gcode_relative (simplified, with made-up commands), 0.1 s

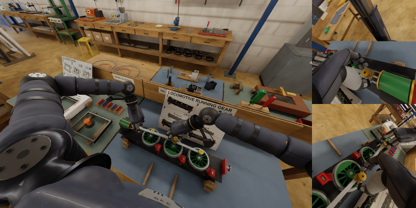R 381 45 182, 1 -1 -100, -38 92 -1, 31, tips 15 24 125, 24 70 125, 6 70 125, -10 40 66, -21 39 59. L 350 286 181, 0 1 -100, 67 75 0, 31, tips 16 -23 125, 24 -70 126, 6 -70 125, -10 -41 66, -22 -39 60. Base. Camera 121 35 720, 60 30 -74, 45 -89 0

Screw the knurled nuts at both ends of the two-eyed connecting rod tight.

T1 G91 G1 X0.0 Y0.7 Z0.0 A0.4 B0.1 C11.0 S30.4
T2 G91 G1 X0.0 Y0.0 Z0.0 A0.0 B0.2 C10.4 S31.2
